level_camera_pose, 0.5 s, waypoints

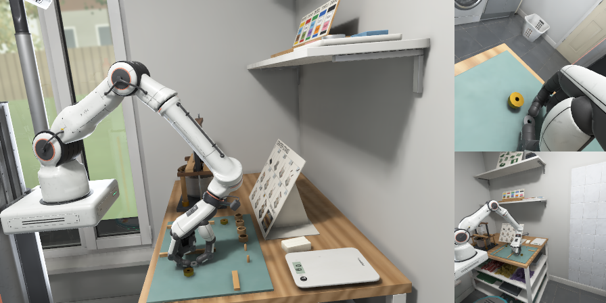R -143 543 926, 0 100 0, -97 0 -26, 5, tips 25 48 155, 26 85 156, 9 63 92, -14 59 82, -31 58 75. Base. Camera 554, -2 21 98, 100 8 0
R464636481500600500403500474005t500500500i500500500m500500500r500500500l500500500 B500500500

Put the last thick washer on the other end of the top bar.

R465629484500600502405501468000t500503498i501497499m500501500l501500500
